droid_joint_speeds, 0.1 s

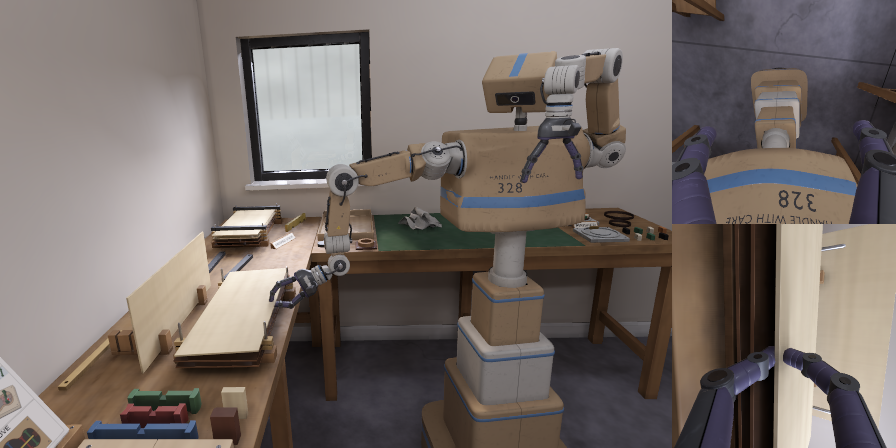R joints 44 87 -132 88 11 -66 173, 85 -812 80, 12 -91 -40, -7 -41 91, 1, tips 0 -11 147, 0 6 145. L joints 164 -19 -128 78 -9 77 -44, 280 -51 465, 0 0 -100, 0 -100 0, 126, tips 0 75 146, 0 -74 147. Torso joints 619. Base. Camera 1312 -701 688, -95 8 -29, 9 99 -5

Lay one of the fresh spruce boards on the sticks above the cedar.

[0.02, 0.02, 0.01, 0.06, 0.02, -0.04, -0.06, 0.95, 0.000, -0.019, -0.002, 0.000, 0.020, 0.001, 0.00, 0.00, 0.00, 0.00, 0.00, 0.00, 0.00, 0.00, 0.000, 0.000, 0.000, 0.000, 0.000, 0.000, 0.000, 0.000, 0.000, 0.00]
